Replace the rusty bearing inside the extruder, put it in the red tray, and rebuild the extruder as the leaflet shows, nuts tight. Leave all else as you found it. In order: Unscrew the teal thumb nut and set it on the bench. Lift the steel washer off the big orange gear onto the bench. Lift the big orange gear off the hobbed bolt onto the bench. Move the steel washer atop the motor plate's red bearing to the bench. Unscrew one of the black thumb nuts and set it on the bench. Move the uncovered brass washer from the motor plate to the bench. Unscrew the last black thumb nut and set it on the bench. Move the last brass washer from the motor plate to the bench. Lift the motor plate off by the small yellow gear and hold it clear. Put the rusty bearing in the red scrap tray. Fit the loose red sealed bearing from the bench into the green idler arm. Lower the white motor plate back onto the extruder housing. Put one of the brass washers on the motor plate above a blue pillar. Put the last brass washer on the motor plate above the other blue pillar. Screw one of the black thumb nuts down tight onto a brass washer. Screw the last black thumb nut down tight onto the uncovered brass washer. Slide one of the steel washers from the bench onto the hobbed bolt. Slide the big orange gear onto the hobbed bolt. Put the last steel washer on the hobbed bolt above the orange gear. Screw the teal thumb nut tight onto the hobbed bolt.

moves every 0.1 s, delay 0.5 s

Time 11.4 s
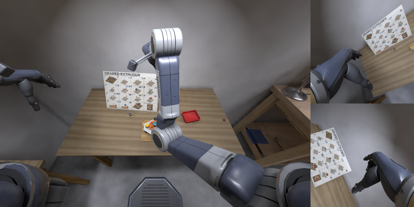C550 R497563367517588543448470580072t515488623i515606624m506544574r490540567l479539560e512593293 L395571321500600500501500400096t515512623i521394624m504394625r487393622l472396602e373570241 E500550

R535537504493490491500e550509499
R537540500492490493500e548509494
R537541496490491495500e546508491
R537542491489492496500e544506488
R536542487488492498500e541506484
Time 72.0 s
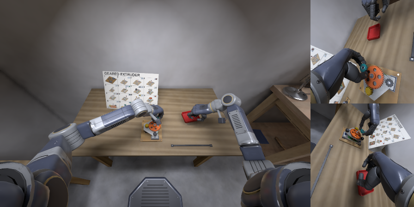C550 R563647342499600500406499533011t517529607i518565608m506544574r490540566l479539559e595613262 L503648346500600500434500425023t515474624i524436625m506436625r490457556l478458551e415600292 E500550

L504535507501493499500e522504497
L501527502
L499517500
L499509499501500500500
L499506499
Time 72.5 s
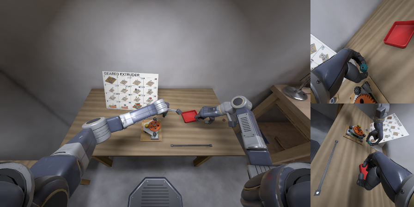C550 R573648338500600500406500533011t517529607i518565608m506544574r490540566l479539559e596613258 L516661362499600499475499403023t515474624i524436625m506436625r490457556l478458551e439601300 E500550

L499506499
hold
hold
hold
hold
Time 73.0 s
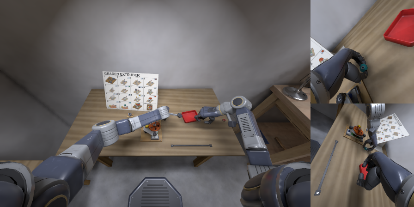C550 R573648338500600500406500533011t517529607i518565608m506544574r490540566l479539559e596613258 L518674364500600500481500402023t515474624i524436625m506436625r490457556l478458551e446604298 E500550

hold
R498499500
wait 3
Rt500502499i500498499 Lt500495499i500502500m500503499
Rt501508497i501493497m500500498r500500498l500500498 Lt500501500i500501500m500501500
Rt500503499i500497499m500500499r500500499l499500500 Lt500502500i500498500m500498500
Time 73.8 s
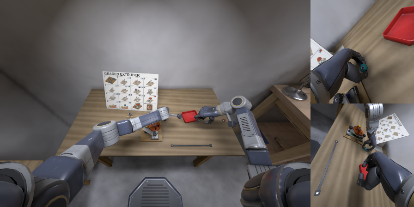C550 R572648338500600500406500533011t517529607i518565608m506544574r490540566l479539559e596613259 L518676364500600500481500402023t515474624i524436625m506436625r490457556l478458551e447604298 E500550

Rt501508497i501493497m500500498r500500498l500500498 Lt500502500i500497500m500497500
Rt500497502i500502502m500500502r500500501l500500501 Lt500503500i500495500m500495500
Rm500500502 Lt500506500i500491500m500491500r500501502l500501501
Ri499504502 Lt500508500i500490500m500490500r500501504l500500503
Lt501507500i499491500m500492500l500501503
Lt501505501m500495501r500501506l501502506
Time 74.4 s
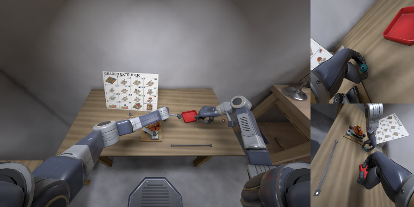C550 R572648338500600500406500533003t518534605i518561606m506544573r490540565l478539559e596613259 L518676364500600500481500402026t515476624i524435625m507435625r490457556l478458551e447604298 E500550

Lr500501505
Lt500497500m500499500r500501505l501501504
Lt500492499i500503500m500503499r500500501
Lt500487499i500506500m500505499r500500497l500499498
Lt501488499i500506500m500505499r500500497l501500497
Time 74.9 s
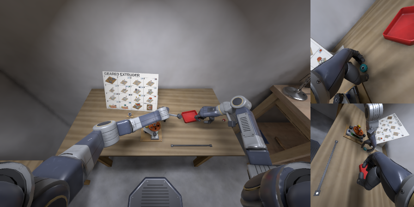C550 R572648338500600500406500533007t518531607i518563608m506543574r490540566l478539559e596613259 L518676364500600500481500402045t515484624i524424625m507424625r490458560l478459554e447604298 E500550

L499496499t501491499i500505500m500505500r500500497l501499497
L499490499t500497500r500500497l501499498
L498480499t499510501i500497500m500497501r500500504l500500503
R499499498 L497470498500501500500t499511501l500500503
L489466496500504500500e480494505
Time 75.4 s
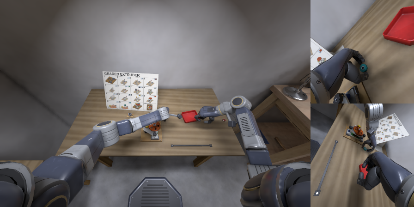C550 R572648338500600500406500533007t518531607i518563608m506543574r490540566l478539559e596613259 L518676364500600500481500402035t515476624i523426625m506426624r490459563l478460557e447604298 E500550

L476466492500508500500t500503500l500501501e466496500
R494499499 L466468490500511500500l500501501e457498494
R485500499500501500500 L461470488500513500500e455497490
R472501499500503500500 L457475487499514500500e454497486
R459502500500504500500 L454482486499516500500e454496481
